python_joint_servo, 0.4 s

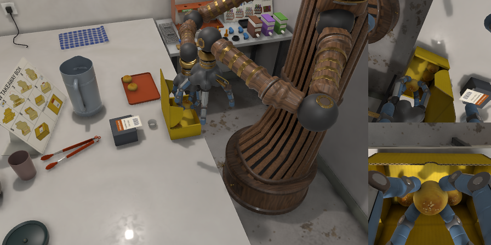R joints 27 58 -88 107 58 -99 31, 585 21 863, 4 2 -100, 70 71 4, 45, tips 0 -32 179, 32 0 179, 0 33 178, -32 0 178. L joints 58 80 -83 124 87 -98 -45, 566 233 1046, 0 -6 -100, 33 94 -5, 195, tips 0 109 179, 110 0 179, 0 -110 179, -110 0 179. Torso joints 348. Base. Camera 875 1127 1836, -18 -70 -69, -97 25 0
right.servo_j([0.470, 1.019, -1.533, 1.867, 1.010, -1.722, 0.535])
right.gripper.move(0.045)
right.move_thumb(0.000, -0.032, 0.179)
right.move_index(0.032, 0.000, 0.179)
right.move_middle(0.000, 0.033, 0.178)
right.move_ring(-0.032, 0.000, 0.178)
left.servo_j([1.018, 1.404, -1.452, 2.160, 1.514, -1.709, -0.784])
left.gripper.move(0.195)
left.move_thumb(0.000, 0.109, 0.179)
left.move_index(0.110, 0.000, 0.179)
left.move_middle(0.000, -0.110, 0.179)
left.move_ring(-0.110, 0.000, 0.179)
torso.move(0.348)
base.move(0.000, 0.000, 0.000)

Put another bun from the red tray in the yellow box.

right.servo_j([0.446, 1.018, -1.504, 1.806, 1.040, -1.681, 0.484])
right.gripper.move(0.044)
right.move_thumb(0.000, -0.031, 0.179)
right.move_index(0.031, 0.000, 0.178)
right.move_ring(-0.031, 0.000, 0.178)
left.servo_j([1.018, 1.403, -1.451, 2.161, 1.515, -1.708, -0.783])
left.move_middle(0.000, -0.109, 0.179)
